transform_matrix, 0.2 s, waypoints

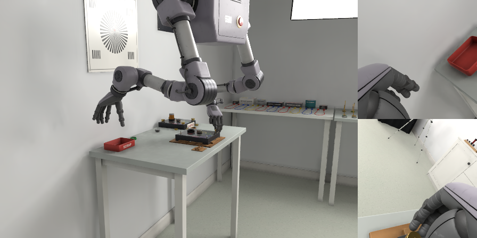R 202 -378 59, 0 1 -100, -81 58 0, 25, tips 15 27 124, 22 67 126, 5 67 125, -11 40 66, -27 38 60. L 310 281 191, 0 0 -100, -100 0 0, 96, tips 15 12 123, 26 -105 124, 5 -107 125, -16 -106 122, -40 -102 103. Base. Camera -664 1054 434, 61 -77 -19, -78 -63 0
right matrix: -0.583 -0.812 0.002 0.202 -0.812 0.583 0.007 -0.378 -0.007 0.002 -1.000 0.059; gripper: 0.025; thumb: 0.015 0.027 0.124; index: 0.022 0.067 0.126; middle: 0.005 0.067 0.125; ring: -0.011 0.040 0.066; little: -0.027 0.038 0.060
left matrix: 0.000 -1.000 0.001 0.310 -1.000 0.000 0.001 0.281 -0.001 -0.001 -1.000 0.191; gripper: 0.096; thumb: 0.015 0.012 0.123; index: 0.026 -0.105 0.124; middle: 0.005 -0.107 0.125; ring: -0.016 -0.106 0.122; little: -0.040 -0.102 0.103
base: 0.000 0.000 0.000

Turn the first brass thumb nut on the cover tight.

right matrix: -0.581 -0.814 -0.003 0.201 -0.814 0.581 0.002 -0.378 0.000 0.003 -1.000 0.059; index: 0.022 0.066 0.125; ring: -0.011 0.040 0.065
left matrix: 0.000 -1.000 0.000 0.310 -1.000 0.000 0.000 0.280 0.000 0.000 -1.000 0.190
